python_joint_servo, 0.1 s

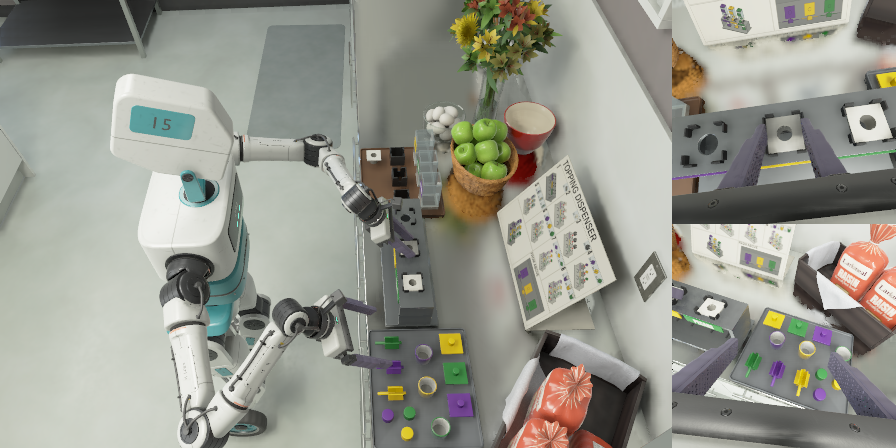R joints 43 75 -14 127 74 -81 30, 496 -329 1145, 71 14 -69, 20 -98 0, 128. L joints 79 8 -69 85 44 -94 65, 609 -2 1044, 58 -1 -82, -1 -100 0, 48. Torso joints 396. Base. Camera 435 -870 2283, -2 61 -79, 100 -2 -4
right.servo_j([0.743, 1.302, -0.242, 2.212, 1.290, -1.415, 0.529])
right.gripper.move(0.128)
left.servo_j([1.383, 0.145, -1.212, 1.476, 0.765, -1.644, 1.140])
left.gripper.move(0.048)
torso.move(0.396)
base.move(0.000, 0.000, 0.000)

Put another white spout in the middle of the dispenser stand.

right.servo_j([0.745, 1.301, -0.243, 2.211, 1.289, -1.416, 0.528])
left.servo_j([1.382, 0.145, -1.213, 1.476, 0.764, -1.643, 1.141])
left.gripper.move(0.070)
